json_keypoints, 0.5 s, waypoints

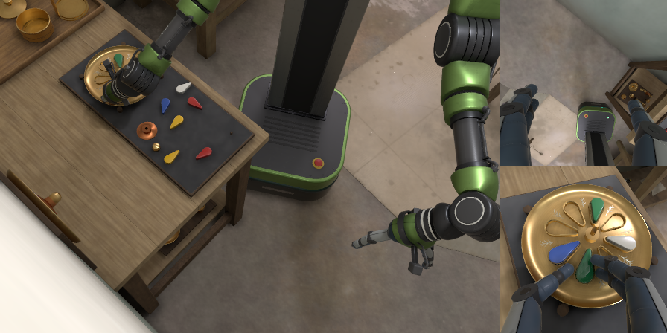R 322 -543 39, -50 -24 -83, -65 74 17, 27, tips 0 -23 145, 12 18 146, -12 24 146. L 712 219 292, 9 0 -100, 0 -100 0, 126, tips 0 75 145, 12 -74 147, -12 -74 147. Base. Camera 1035 -88 1264, -42 -2 -91, -21 98 7
{"right": {"points": [382.2, -513.8, 139.1, 337.3, -560.5, 35.5, 307.1, -525.6, 43.5], "thumb": [0.0, -22.8, 144.8], "index": [11.5, 18.5, 145.6], "middle": [-11.5, 23.9, 146.5]}, "left": {"points": [701.5, 219.0, 411.1, 711.8, 146.1, 291.4, 711.9, 292.2, 291.7], "thumb": [0.0, 75.2, 145.4], "index": [11.5, -74.1, 146.5], "middle": [-11.5, -74.1, 146.5]}, "base": [0.0, 0.0, 0.000]}

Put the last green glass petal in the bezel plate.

{"right": {"points": [380.4, -505.1, 155.8, 339.7, -554.8, 50.9, 304.1, -516.0, 59.9], "thumb": [0.0, -27.6, 146.1], "index": [11.5, 23.0, 146.1], "middle": [-11.5, 24.3, 146.5]}, "left": {"points": [702.0, 218.9, 411.0, 712.1, 146.0, 291.4, 712.2, 292.1, 291.6]}}
